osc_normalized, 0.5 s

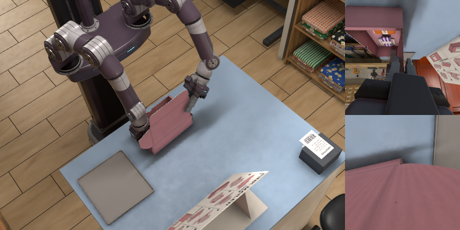R 481 -117 57, 10 3 -99, 0 -100 -3, 40. L 514 77 159, 9 -69 -72, 99 -4 16, 19. Base. Camera 1298 -513 1584, -46 31 -83, 63 77 -7

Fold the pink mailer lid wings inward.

[-0.337, -0.007, 0.206, 0.018, -0.007, -0.002, 0.15, -0.002, 0.000, 0.004, -0.006, 0.000, -0.005, 0.80, 0.000, 0.000, 0.000]
